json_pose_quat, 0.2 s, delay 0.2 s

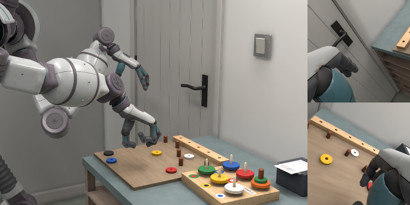R 617 -291 85, 0 -1 -100, 97 25 0, 20, tips 24 30 133, 25 86 135, 8 54 93. L 561 217 206, 0 0 -100, -100 0 0, 119, tips 21 13 152, 30 -130 154, 6 -130 154. Base. Camera 634 -1710 571, 2 97 -22, 100 -2 0
{"right": {"position": [0.617, -0.291, 0.085], "rotation": [0.005, 0.614, 0.790, -0.005], "gripper": 0.020, "thumb": [0.024, 0.030, 0.133], "index": [0.025, 0.086, 0.135], "middle": [0.008, 0.054, 0.093]}, "left": {"position": [0.561, 0.217, 0.206], "rotation": [0.002, -0.708, 0.707, -0.001], "gripper": 0.119, "thumb": [0.021, 0.013, 0.152], "index": [0.030, -0.130, 0.154], "middle": [0.006, -0.130, 0.154]}, "base": [0.000, 0.000, 0.000]}

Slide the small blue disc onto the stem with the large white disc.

{"right": {"position": [0.537, -0.250, 0.060], "rotation": [-0.002, 0.527, 0.850, -0.004], "index": [0.025, 0.087, 0.135], "middle": [0.009, 0.054, 0.093]}, "left": {"position": [0.561, 0.217, 0.207]}}
